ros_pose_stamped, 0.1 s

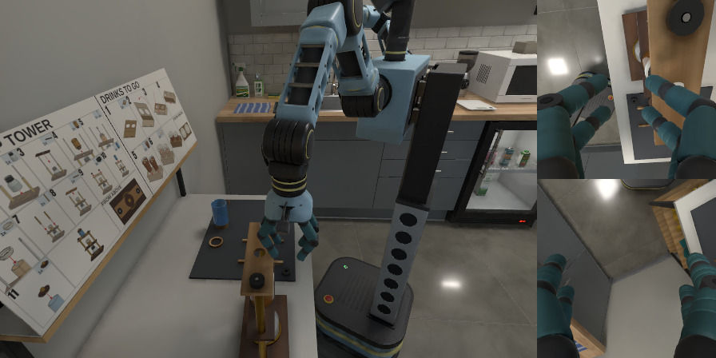R 378 -161 478, 0 0 -100, 0 100 0, 112, tips 19 -66 131, 19 66 131, -19 66 131, -19 -66 131. L 59 666 328, 0 0 -100, 92 38 0, 35, tips 19 25 131, 19 -26 131, -19 -25 131, -19 25 131. Base. Camera -142 1022 719, 49 -71 -50, -84 -55 -3
right_pose: {position: {x: 0.3776, y: -0.1615, z: 0.4782}, orientation: {x: 0.000, y: -1.000, z: 0.000, w: 0.001}}
right_gripper: {position: 0.1117}
right_thumb: {thumb_x: 0.0186, thumb_y: -0.0658, thumb_z: 0.1312}
right_index: {index_x: 0.0186, index_y: 0.0657, index_z: 0.1312}
right_middle: {middle_x: -0.0186, middle_y: 0.0657, middle_z: 0.1312}
right_ring: {ring_x: -0.0186, ring_y: -0.0657, ring_z: 0.1312}
left_pose: {position: {x: 0.0590, y: 0.6659, z: 0.3277}, orientation: {x: 0.555, y: 0.832, z: 0.000, w: 0.001}}
left_gripper: {position: 0.0346}
left_thumb: {thumb_x: 0.0186, thumb_y: 0.0253, thumb_z: 0.1307}
left_index: {index_x: 0.0186, index_y: -0.0255, index_z: 0.1310}
left_middle: {middle_x: -0.0186, middle_y: -0.0249, middle_z: 0.1311}
left_ring: {ring_x: -0.0186, ring_y: 0.0247, ring_z: 0.1311}
base: {forward: 0.0000, left: 0.0000, turn_left: 0.000}

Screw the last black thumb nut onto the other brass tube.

right_pose: {position: {x: 0.3776, y: -0.1607, z: 0.4783}, orientation: {x: 0.000, y: -1.000, z: 0.000, w: 0.001}}
left_pose: {position: {x: 0.0449, y: 0.6199, z: 0.2989}, orientation: {x: 0.526, y: 0.850, z: -0.003, w: 0.002}}
left_gripper: {position: 0.0345}
left_thumb: {thumb_x: 0.0182, thumb_y: 0.0257, thumb_z: 0.1305}
left_index: {index_x: 0.0186, index_y: -0.0252, index_z: 0.1309}
left_ring: {ring_x: -0.0186, ring_y: 0.0241, ring_z: 0.1313}
base: {forward: -0.0001, left: 0.0000, turn_left: 0.000}
